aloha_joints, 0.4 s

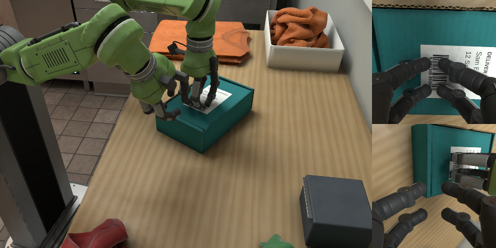R joints 10 -20 67 69 86 -135 -18, 501 -127 166, 19 54 -82, 26 78 57, 16, tips 18 -16 146, 18 16 146, -18 16 146, -18 -16 146. L joints -24 2 70 25 41 -120 -48, 526 1 85, 1 0 -100, 37 93 0, 7, tips 18 12 147, 18 -11 147, -18 -10 146, -18 11 146. Torso joints 829. Base. Camera 709 -728 613, -22 75 -63, 96 28 0
[-0.414, 0.037, 1.230, 0.437, 0.710, -2.088, -0.831, 0.05, 0.018, 0.012, 0.147, 0.018, -0.011, 0.147, -0.018, -0.010, 0.146, -0.018, 0.011, 0.146, 0.172, -0.349, 1.177, 1.199, 1.508, -2.355, -0.307, 0.13, 0.018, -0.016, 0.146, 0.018, 0.016, 0.146, -0.018, 0.016, 0.146, -0.018, -0.016, 0.146, 0.829, 0.000, 0.000, 0.000]

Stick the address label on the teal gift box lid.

[-0.411, 0.058, 1.186, 0.428, 0.696, -2.061, -0.849, 0.05, 0.018, 0.012, 0.147, 0.018, -0.011, 0.146, -0.018, -0.013, 0.148, -0.018, 0.011, 0.148, 0.171, -0.336, 1.172, 1.188, 1.508, -2.354, -0.307, 0.13, 0.018, -0.016, 0.146, 0.018, 0.016, 0.146, -0.018, 0.017, 0.146, -0.018, -0.016, 0.146, 0.827, 0.000, 0.000, 0.000]
